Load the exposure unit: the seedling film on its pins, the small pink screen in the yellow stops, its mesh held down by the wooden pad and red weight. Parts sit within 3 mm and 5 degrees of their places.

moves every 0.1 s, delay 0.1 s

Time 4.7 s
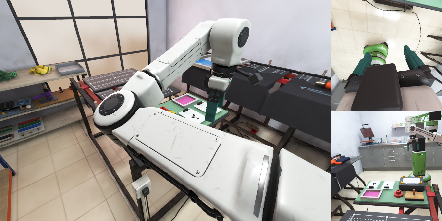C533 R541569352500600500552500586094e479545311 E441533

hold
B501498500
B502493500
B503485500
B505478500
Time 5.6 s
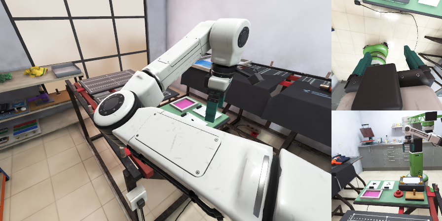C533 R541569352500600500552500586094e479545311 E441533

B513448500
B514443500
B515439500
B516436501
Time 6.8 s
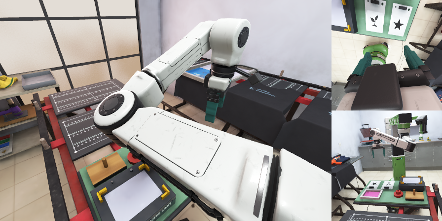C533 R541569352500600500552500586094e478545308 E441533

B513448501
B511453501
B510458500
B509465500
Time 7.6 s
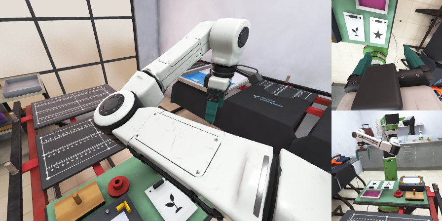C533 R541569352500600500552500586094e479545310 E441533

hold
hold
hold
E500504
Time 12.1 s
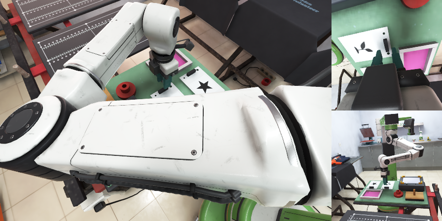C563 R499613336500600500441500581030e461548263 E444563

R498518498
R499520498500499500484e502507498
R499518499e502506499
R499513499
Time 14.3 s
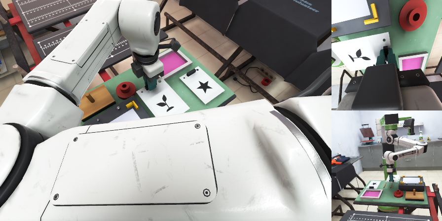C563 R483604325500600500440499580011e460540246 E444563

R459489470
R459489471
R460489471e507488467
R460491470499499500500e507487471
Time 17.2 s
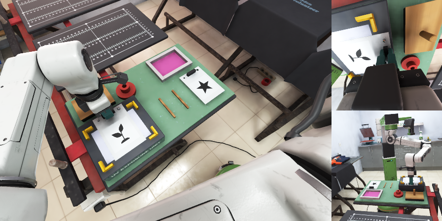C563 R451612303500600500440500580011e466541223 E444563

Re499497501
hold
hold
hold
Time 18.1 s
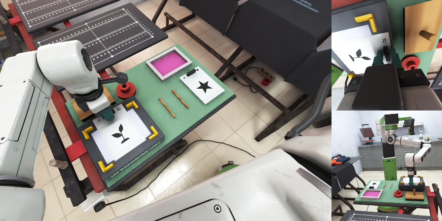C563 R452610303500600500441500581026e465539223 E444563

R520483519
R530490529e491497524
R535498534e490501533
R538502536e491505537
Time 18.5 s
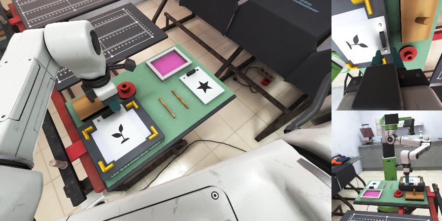C563 R463605315500600500441500581032e462538233 E444563

R539502536500499500500e493508540
R538502537e494506542
R538502537e496506544
R538502536e499507545
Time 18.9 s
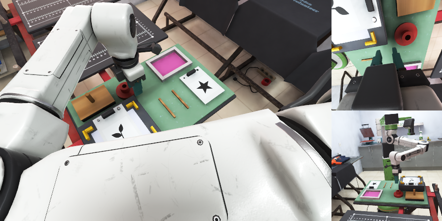C563 R478606328499600500440500580032e459541251 E444563

R538502536e502508547
R538502536e504506548
R538502537e507506549
R538501537e510505549
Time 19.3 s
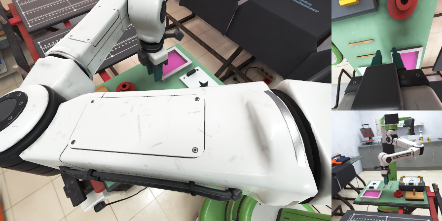C563 R496607346500600499440500580032e461544272 E444563

R538502536e513505548
R536504534e516506546
R533509531e517508540
R524518522e514510527
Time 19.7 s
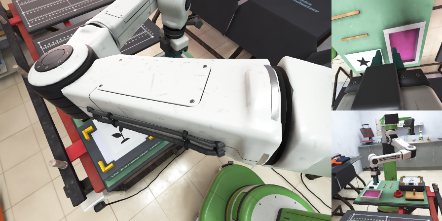C563 R512610361500600499440501580032e468546292 E444563

R513525513
R505523505
R502516501
R500508500
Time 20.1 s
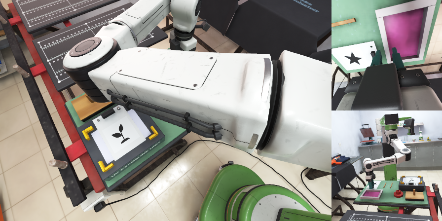C563 R516618364500600499440501580032e471551296 E444563

R500503500
hold
hold
R500505499
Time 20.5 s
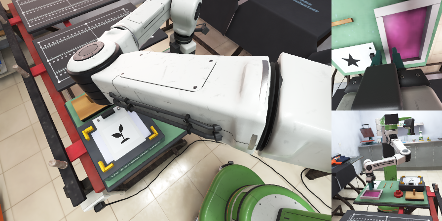C563 R516620364500600500440500580032e471552296 E444563

R500511499500500500486
R500514500
R500513500
R501508500
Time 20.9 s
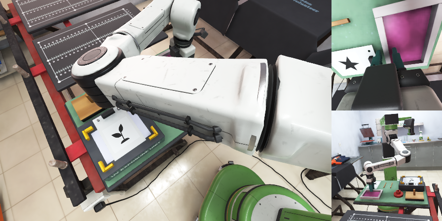C563 R516625364500600499440500580030e472555295 E444563

hold
hold
R500499500500500500482
hold
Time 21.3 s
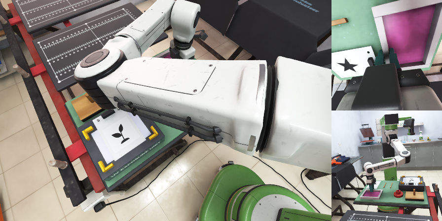C563 R516626364500600499440500580015e473555295 E444563

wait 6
R500499500
hold
hold
R500493500e497493500
R500485499
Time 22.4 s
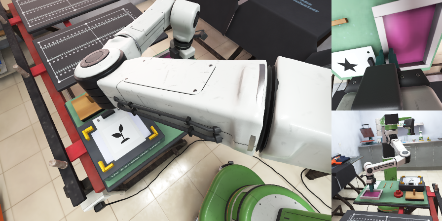C563 R516625364500600499440501580014e472554295 E444563

R499474496
R495466490
R489468477e485484478
R484477464e482486465
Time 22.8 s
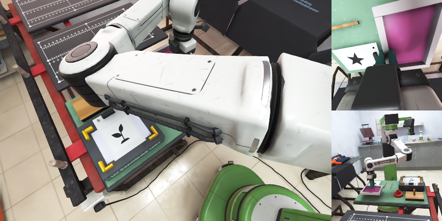C563 R513613359500600500440500580014e468549291 E444563

R480484457e482490455
R479489453500500500500e484491450
R479491452
R479491452
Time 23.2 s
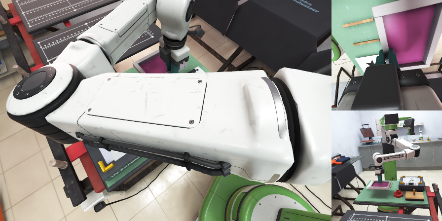C563 R503606337500600500440500580014e461545270 E444563

R478490452e495491445
R478490452e498488443
R479491452e502488442
R479491452e506486441
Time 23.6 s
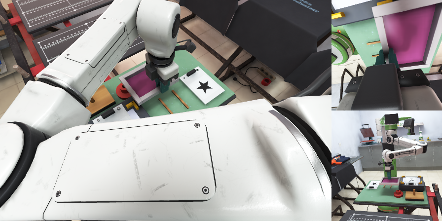C563 R495603319500600500440500580014e460541244 E444563

R478490452
R478490453
R479491453
R479490453e526494443
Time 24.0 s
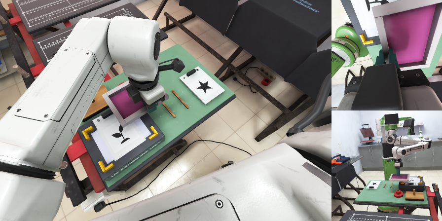C563 R484599296500600500440500580014e467535218 E444563

R479491453e531500447
R480494455e533501452
R485507466e527504465
R490518478e518506480
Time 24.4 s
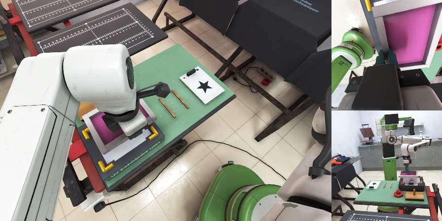C563 R477598280500600500440500580014e480536198 E444563

R495520490
R498515496500500500500
R500508500
hold
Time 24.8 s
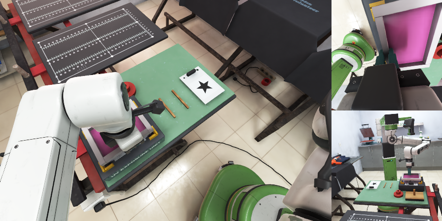C563 R476605277500600500440500580014e482539195 E444563

hold
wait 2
R500503500
R500506500
R500507500
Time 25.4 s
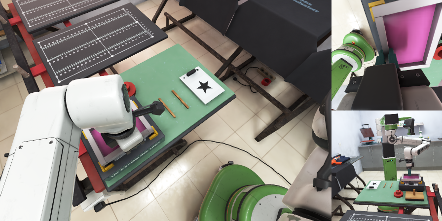C563 R476607277500600500440500580014e482540196 E444563

R500506500
R500506500
R500507500
R500506500
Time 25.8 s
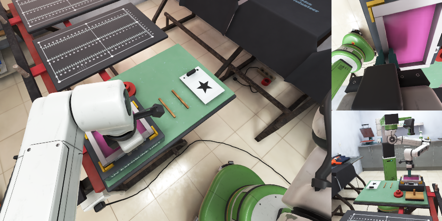C563 R476610277500600500440500580014e483542196 E444563

R500505500
hold
hold
hold
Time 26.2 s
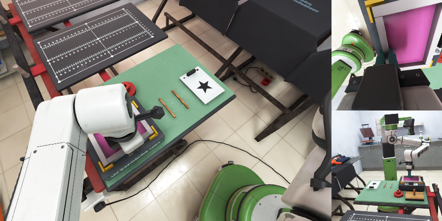C563 R476611277500600500440500580014e483543196 E444563

R500500500500500500515
hold
hold
hold
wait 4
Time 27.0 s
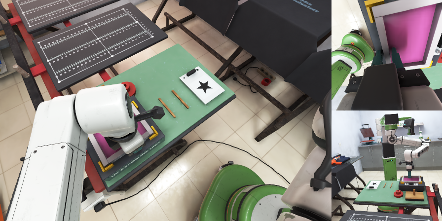C563 R476611277500600500440500580029e483543196 E444563

R500497500
R500491500
R495486505500500500509
R486482514
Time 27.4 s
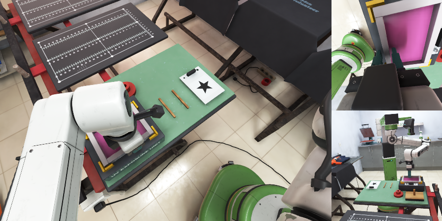C563 R475608278500600500440500580029e482541196 E444563

R476484523e479490522
R469489530e475492531
R465493534e475496536
R464494536e477497536
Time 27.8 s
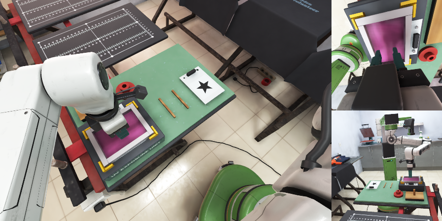C563 R461603292501600500440501580038e472538209 E444563

R464494535e479496538
R464493535e481495538
R464493535
R464493535
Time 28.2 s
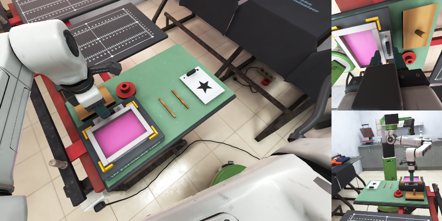C563 R445600307501600500440501580038e464536225 E444563

R464494535
R464495535e489492540
R469501530e492496537
R477512521e496505528
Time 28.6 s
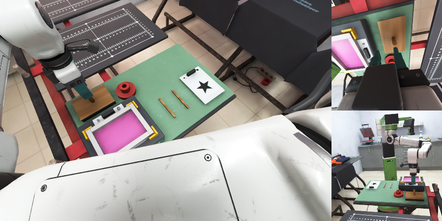C563 R432599320501600500440501580038e459535243 E444563

R487519512
R495518505
R499512501
hold
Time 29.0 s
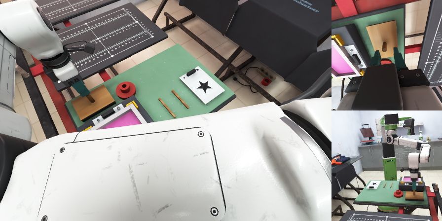C563 R429606323501600500440500580038e459539247 E444563

hold
hold
R502502497
R503505495
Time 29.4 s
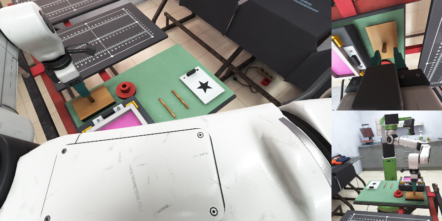C563 R429606323500600500440500580038e459539247 E444563

R503509496
R502513498
R500516499
R499515500500500501480
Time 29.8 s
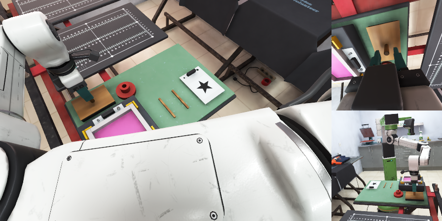C563 R430612322500600500440500580038e460542246 E444563

R500512500
R501509500500500500500
R500505500
hold
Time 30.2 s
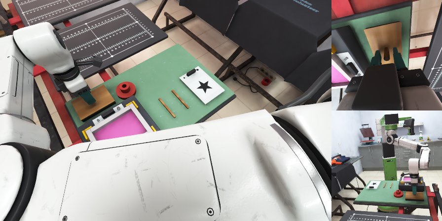C563 R430616322500600500440500580027e461545246 E444563

hold
R500500500500500500482
Re499496500
hold
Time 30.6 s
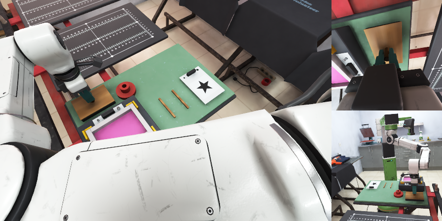C563 R430616322500600500440500580015e460544247 E444563

hold
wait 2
R501494500
R501487500
R501476499
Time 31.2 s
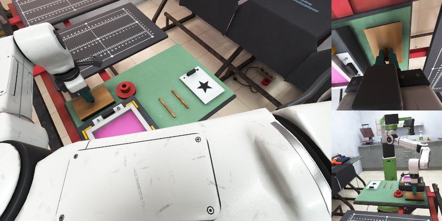C563 R430614322500600500440500580015e460542246 E444563

R502468497
R508464491
R515466485e500480480
R523472476
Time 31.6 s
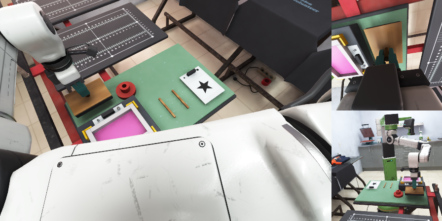C563 R432601319500600500440500580015e460535240 E444563

R529479470
R533484467
R534486466
R533487465
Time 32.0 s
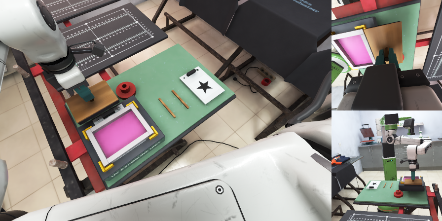C563 R445592306499600500440499580015e464533224 E444563

R533487465e517507465
R533488466
R531493469
R523505477e515502475
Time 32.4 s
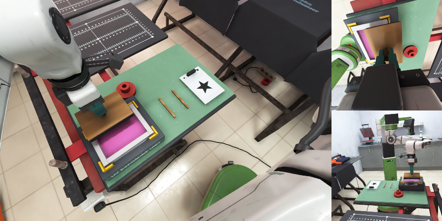C563 R459587292499600500440499580015e472535209 E444563

R514518486e510502485
R506520494e505505494
R502514498e503507497
R501507500e501504499
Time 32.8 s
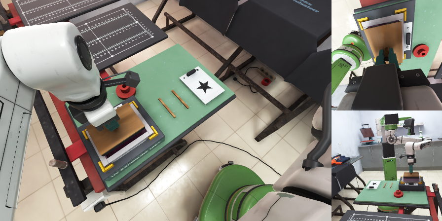C563 R464593286500600500440500580015e474537205 E444563

hold
R500500500
hold
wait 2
R500503500
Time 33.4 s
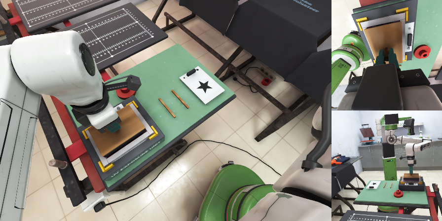C563 R464595286500600500440500580015e475537205 E444563

R499506500
R499507500
R500507500
R500508500
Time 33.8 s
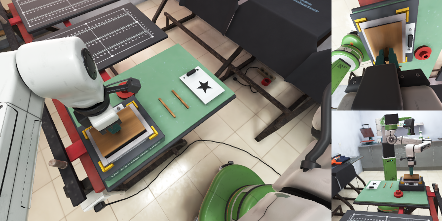C563 R464598286500600500440500580015e475539205 E444563

R500510500
R500510499
R499509499
R498508498
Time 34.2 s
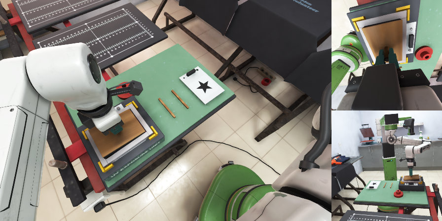C563 R464600287500600500440500580015e475540205 E444563

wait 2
R499505499
R500502499
R500499500
R501496500
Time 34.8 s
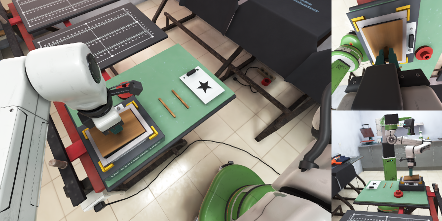C563 R464599287500600500440500580015e475540205 E444563

hold
hold
hold
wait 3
R501499500501500499500
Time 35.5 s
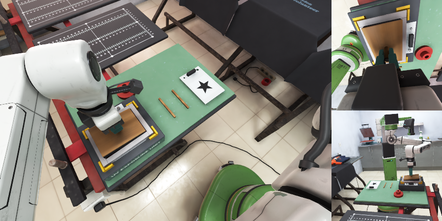C563 R464599287500600500440500580015e475540205 E444563

R501498501502500498500
R501498501502500497500
R501499501502500497500
R500499500502500497500
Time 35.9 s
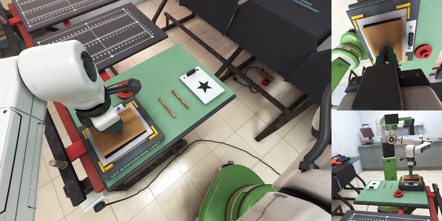C563 R465598287504600503440500580015e476541204 E444563

R500501500502500497500
R500503500502500498500
R500504499502500498500
R499504499502500498500
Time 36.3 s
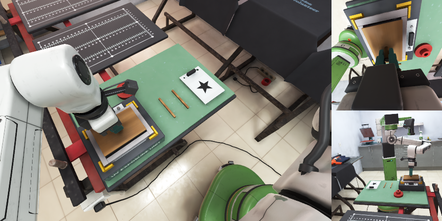C563 R465599287507600506440500580015e477543203 E444563

R499504499502500498500
R499503500501500498500
R500503500e500499500
R500504500
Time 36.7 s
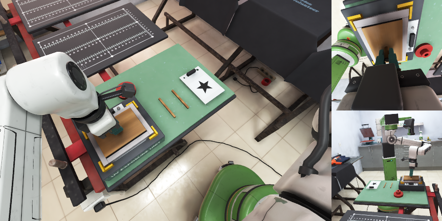C563 R464601287510599507440500580015e478545203 E444563

hold
R500501500
hold
hold
R500501500500500500515
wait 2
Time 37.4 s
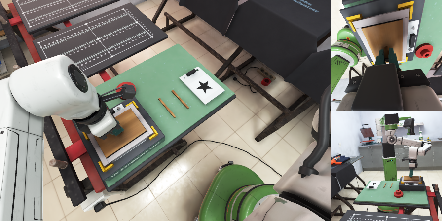C563 R464602287510599508440500580015e478545202 E444563

hold
hold
hold
R500496500
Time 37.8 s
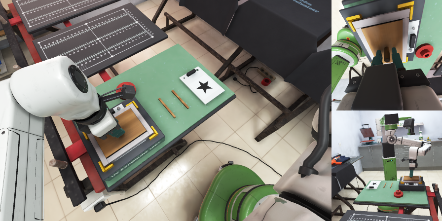C563 R464602287510599508440500580030e478545202 E444563

R500490500
R500480502
R500470505
R499470516499500500528
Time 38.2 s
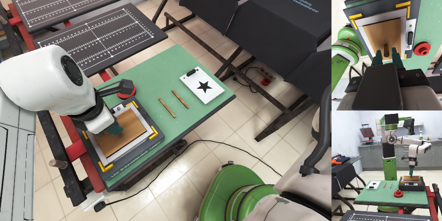C563 R464594288510599508440500580030e477541203 E444563

R497480532498500502500e476484530
R495493544498500503500e472488544
R495503549498500503500e474495550
R495509551498500503500e478501552
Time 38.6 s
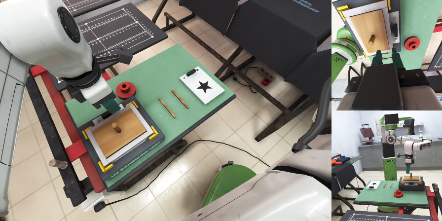C563 R462590307506600504440500580041e466536220 E444563

R495511552498500503500e481500555
R495513551498500504500
R495515549498500504500
R496519542499500503500
